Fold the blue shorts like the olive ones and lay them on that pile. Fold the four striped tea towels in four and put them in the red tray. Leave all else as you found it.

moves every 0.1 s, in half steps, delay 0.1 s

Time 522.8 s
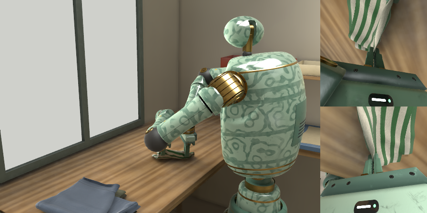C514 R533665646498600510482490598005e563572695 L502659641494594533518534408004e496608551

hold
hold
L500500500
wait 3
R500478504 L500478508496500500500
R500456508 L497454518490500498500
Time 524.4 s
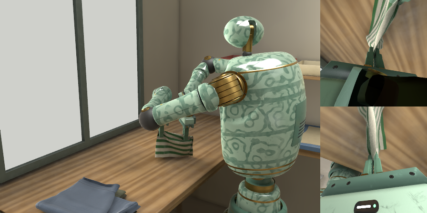C514 R532643652498600507482493598005e568556702 L501637650497599515519515403004e490591570

R495442530490500496500 L497438518482500497500
R495446528492500496500 L497444516482500497500
R497466518 L498464510
R500488506498500500500
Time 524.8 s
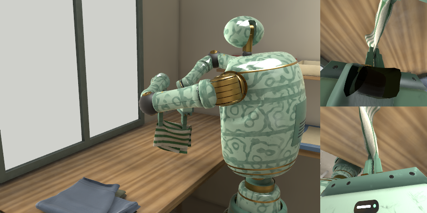C514 R530632658500600500482499598005e576550708 L500624654500600502519502402004e491578581

R500500500
hold
hold
hold
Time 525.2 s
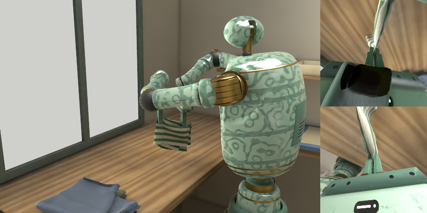C514 R530630659500600500482500598005e577549709 L500623654500600501519501402004e491577582

hold
hold
hold
hold
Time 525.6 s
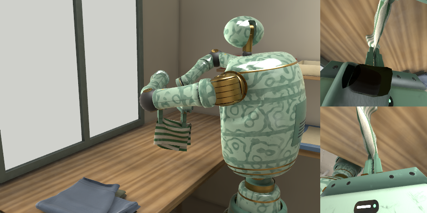C514 R530630659500600500482500598005e577549709 L500623654500600501519501402004e491577582

hold
R503504478504500500500 L501504478502500500500
R505510458506500500500 L503510458504500502500
R504512448506500502500 L504514446506500502500
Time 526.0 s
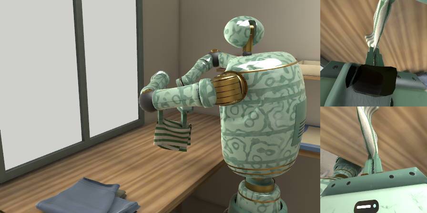C514 R530631657499600501482499598005e575549708 L500623652499600502519502402004e490577581

R504512448506500502500 L504514446506500500500
R504510450506500502500 L504514448506500500500e486526442
R504510450506500500500 L504514450506500500500
R504510450506500500500 L504512450506500500500
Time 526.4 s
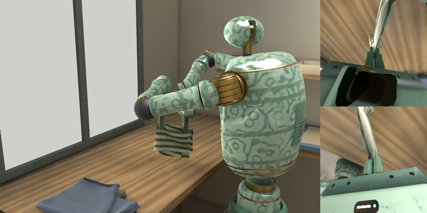C514 R531633646498600506482494598005e567549700 L501627641498600507519507402004e486582568

R504512454506500502500 L504514454504500502500
R501522482504500502500 L501526480
R496532512 L498536512500500500500
R495538530 L495540530
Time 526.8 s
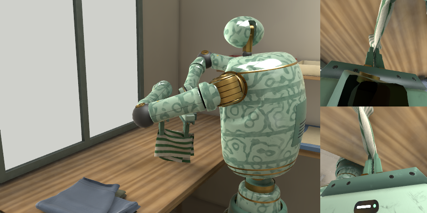C514 R531637639498599510482490598005e560549692 L501631634498600510519510402004e485586559

R495538532 L495540532
R495534532 L493536534502500500500
R493532536502500500500 L493534540504500502500
R491530540504500502500 L492534546
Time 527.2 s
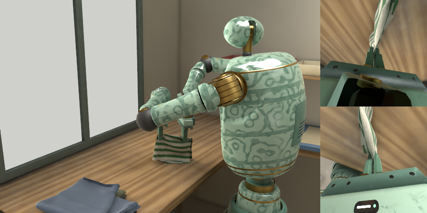C514 R530645646498600510482490598005e562556696 L500640641498600510519510402004e488592564

R493530540 L492534546504500502500
R493530538 L491534542
R493530534502500500500 L493534540504500502500
R493528532504500500500 L493534538504502502500
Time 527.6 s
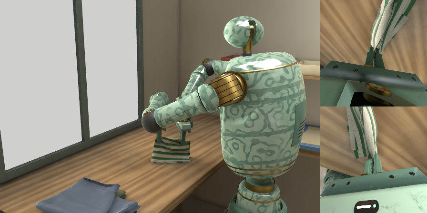C514 R528652655498599511482488598005e565560699 L498647651498599511519512403004e493596571

R495528532504500502500 L493532538
R495528532504500502500 L493534538504500500500
R493528532 L493534540504500502500
R493528536504500502500 L492534544504500502500
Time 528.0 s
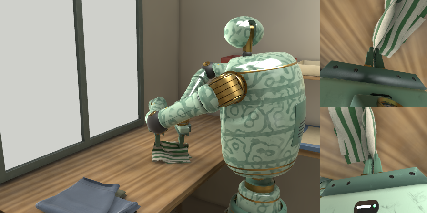C514 R527658662497599514482486597005e567565701 L496655659498599514519514403004e498599578

R493528542504500502500 L492536550506500502500
R492528544504500502500 L490538552506500502500
R491528542504500500500 L492536548506500502500
R495516526 L493520530
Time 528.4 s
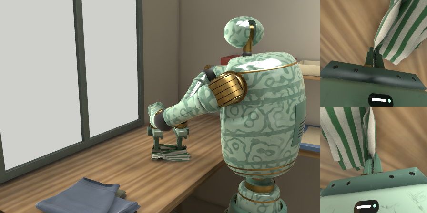C514 R525665671497599517482483597005e569569703 L494663669497599516518516403004e505600587

L498506512
R500498500
hold
hold
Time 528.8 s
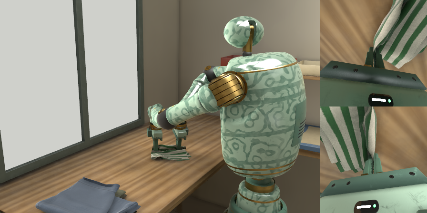C514 R525666673497598517482483597005e570570704 L494665672497598518518518403004e508599592

hold
R500496498500500502510 L500496500500500500510
R500496498500500502518 L500494500500500500518
R500494500
R500494500500500500511 L500496500500500500529
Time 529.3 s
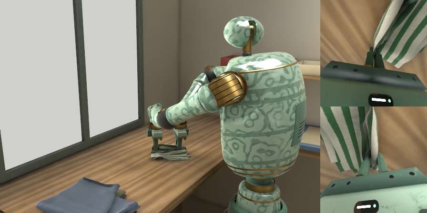C514 R525666673496598517482483597023e570570704 L494664672497598518518518403004e508599592

R500494500 L500494500
R502492500 L500490500500500500512
R502476500 L500472500
R502458498498500498504 L500452500
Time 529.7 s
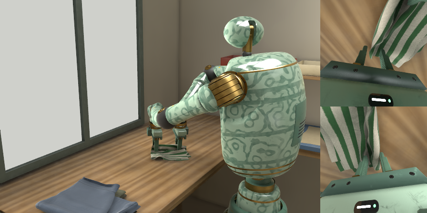C514 R525665673496598517482482597034e571569704 L494663672497598517518518403036e508599592

R502448498496500498500 L502442498
R504452498496500498500 L500444492
R508472492494498498500 L487450462496500500500
R515492483492496498500 L471456427492500498503
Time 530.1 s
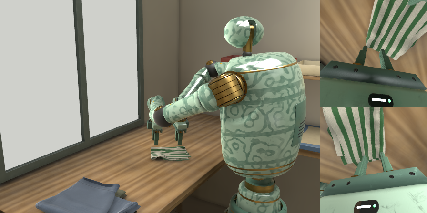C514 R525655673497599515482485597038e572563706 L494653672497598518518518403036e504596590

R521504479492496498500 L465462407490500496500
R521504479492496498500 L465462403490500496500
R521504481492496498500 L465460403488500498500
R523504479492496498500 L465460405488500498500
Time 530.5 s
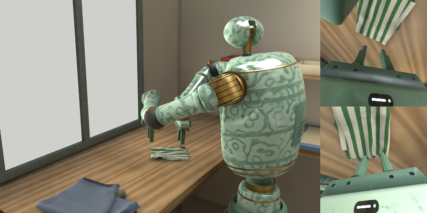C514 R529655669498600509479491597038e574563708 L487644655498599512518512402039e494594575

R523504479492494498500 L465460405488500496500
R521504479492494498500 L465460403490500496500
R521504479492496498500 L465460403490500496500
R519504481494496498500 L465462405490500496500
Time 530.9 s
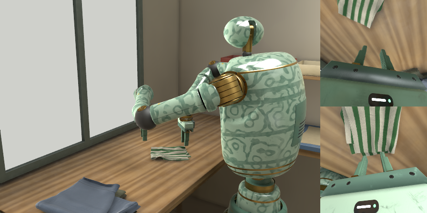C514 R533656665499600503475497597038e576565709 L479635635499600505518505402039e486589560

R512506488496498498500 L461462413492500498500
R506508494 L457466417
R502508498 L455466422
R500508500 L455468422
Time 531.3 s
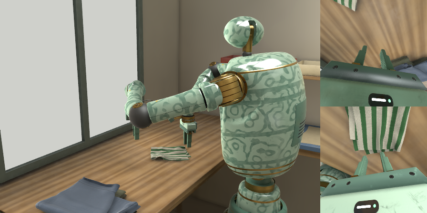C514 R536657662500600500474500596038e577566710 L471628617499600501518501402039e483582545

R500508500 L453466422
R502508500 L453466422
R500508500 L455466424
R500510500 L453466422
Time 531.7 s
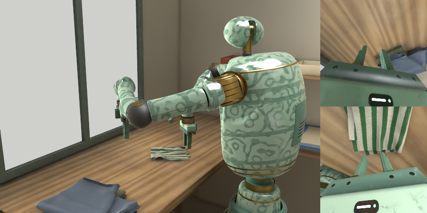C514 R536659662500600500474500596038e577568710 L461621600500600500518501402039e483577531

R500510500 L453466422
R502508500 L457468427
L474480455
hold
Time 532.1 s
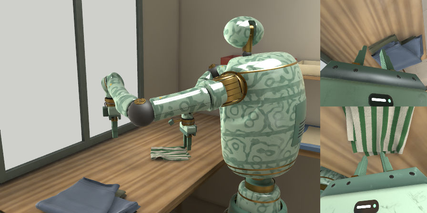C514 R536661662500600500474500596038e577569709 L452614584500600501518501402039e484573520

hold
hold
hold
hold
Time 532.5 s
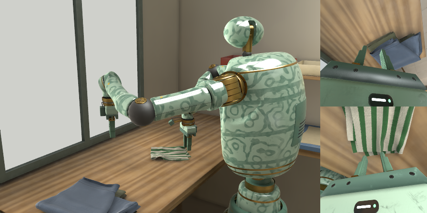C514 R536661662500600500474500596038e577569709 L450613582500600500518500402039e485572519

R504506502
R506514502
R508518502
R508518502
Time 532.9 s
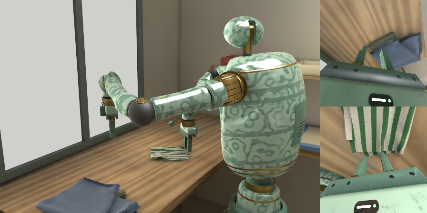C514 R537663663500600500474500596038e577570709 L450613582500600500518500402039e485572519

R506518502
R502518500
R500518500
R500518500 L500498498
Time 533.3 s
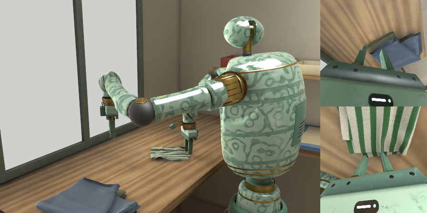C514 R537667663500600500474500596038e578573709 L450613582500600500518500402039e485572519

R500518500
R500516500
R502512500
hold
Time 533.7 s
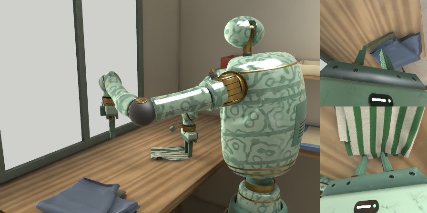C514 R537670663499600500474499596038e577575708 L451613582500600500518500402039e485572519

hold
R502510500498498498495
hold
R502512500498500498500
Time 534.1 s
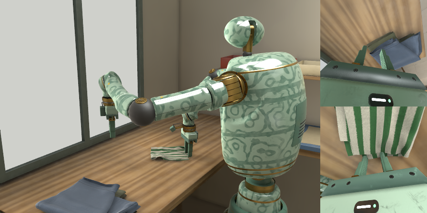C514 R537670663499600501473499596033e577575708 L450613582500600500518500402039e485572519

hold
R502510498498500498495
hold
hold
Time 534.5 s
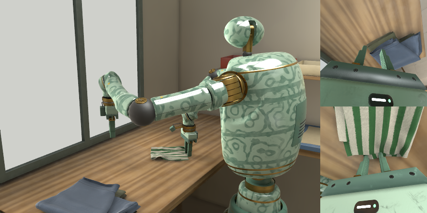C514 R537670663499600501473499596029e577575708 L450613582500600500518500402039e485572519

hold
R504512498498500498493
hold
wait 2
R504510496498500498495
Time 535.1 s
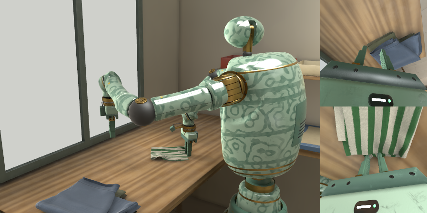C514 R537670663499600501473499596023e577575708 L450613582500600500518500402039e485572519

hold
hold
hold
R504512496498500498494
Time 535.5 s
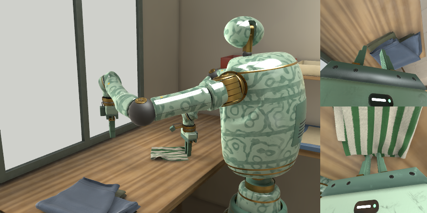C514 R537670663499600501474499596019e577575708 L450613582500600500518500402039e485572519

hold
hold
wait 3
R504510498496498498493
R504510498496498498493
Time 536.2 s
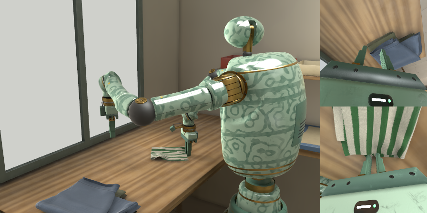C514 R537670663499600501474498596014e577575708 L450613582500600500518500402039e485572519

R504512496498500496500
hold
R506512496498500498500
hold
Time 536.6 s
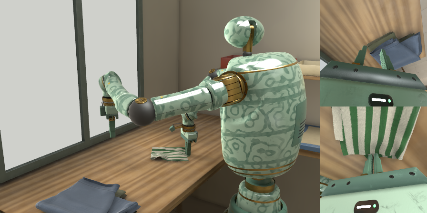C514 R537670663499600501473499596006e577575708 L450613582500600500518500402039e485572519

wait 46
R504506496
R504502496
R504498496498500498495
R504492498
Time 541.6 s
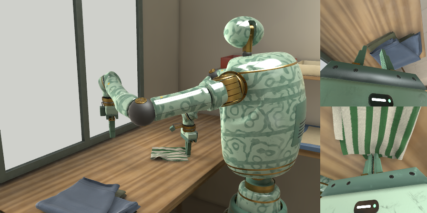C514 R537670663499600500473499596005e577575709 L450613582500600500518500402039e485572519

R504478500
R504464502
R506458500
R506466500 L502500500
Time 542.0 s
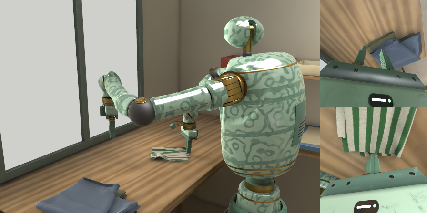C514 R538666663499600500473500596000e578572710 L450613582500600500518500402039e485572519

hold
hold
hold
R491504470
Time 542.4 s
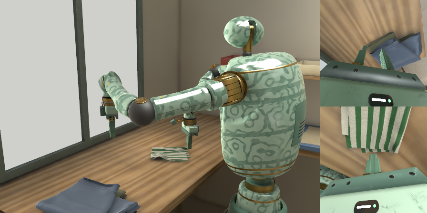C514 R538661663499600500473500596000e579569711 L450613582500600500518500402039e485572519

R480508441
R474510429
R474512431502500500500
R482520449
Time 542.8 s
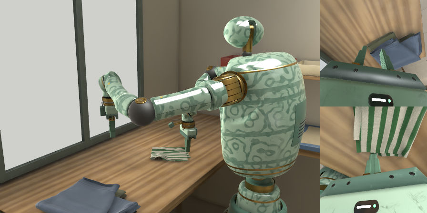C514 R534663653500600500473500596000e571571704 L450613582500600500518500402039e485572519

R489528468
R496532486
R498526496
R488516500
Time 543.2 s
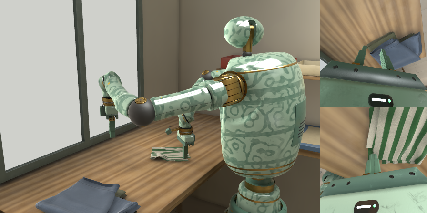C514 R531668646500600501473499596000e566576698 L450613582500600500518500402039e485572519

R474504503
R466504503
R466504503
R468504503
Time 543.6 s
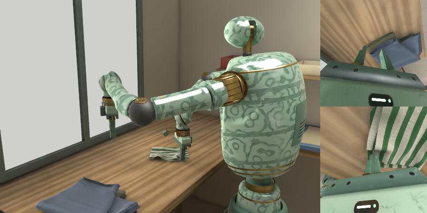C514 R527670646500600500473500596000e565578696 L451613582500600500518500402039e485572519

R466504503
R466504505
R468498505
R478474505
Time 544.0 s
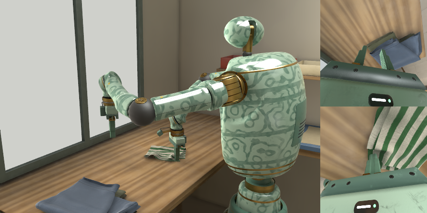C514 R520670647500600500473500596000e563579693 L451613582500600500518500402039e485572519

R494448506500498500515
R529448517
R559466528500500500517
R573478535
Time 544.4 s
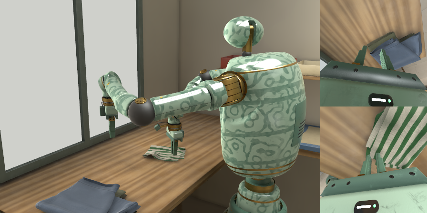C514 R520662648500600500472500596015e563573695 L450613582500600500518500402039e485572519

R575480535500500500515
R575482535
R571482534
R547488520
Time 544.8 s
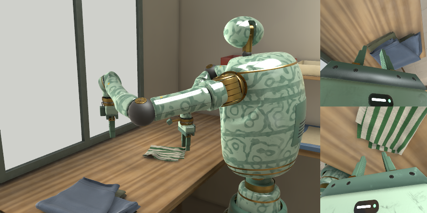C514 R535658656499600500473499596047e573568707 L450613582500600500518500402039e485572519

R518496507
hold
hold
hold
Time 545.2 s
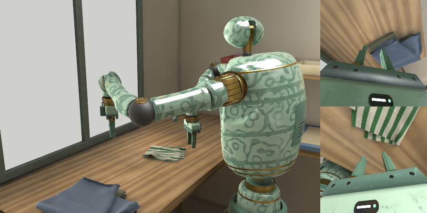C514 R540656658500600500473500596047e578567710 L450613582500600500518500402039e485572519

hold
R500500502
hold
hold
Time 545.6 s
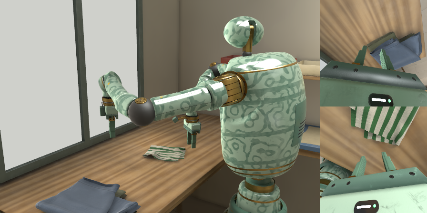C514 R540656659500600500473500596047e578567710 L450613582500600500518500402039e485572519

hold
R492506500500514500500
R484514503500526500500
R480518503500530500500
R480516501500530500497
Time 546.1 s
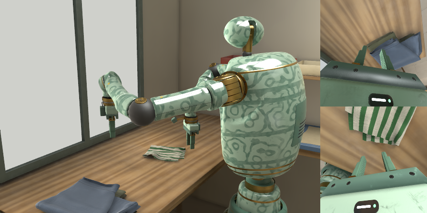C514 R539658659500600500482500598047e577568709 L450613582500600500518500402039e485572519

R480516501500530500500
R480516501500530502500
R478516501500530502500
R478516503500530502500
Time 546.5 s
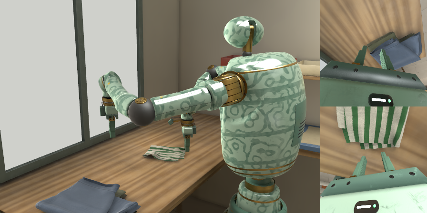C514 R534662659500600500504500600044e574570707 L450613582500600500518500402039e485572519

R480516503498530500500
R482514501498528500500e488504488
R488508500500518500500e490500490
hold
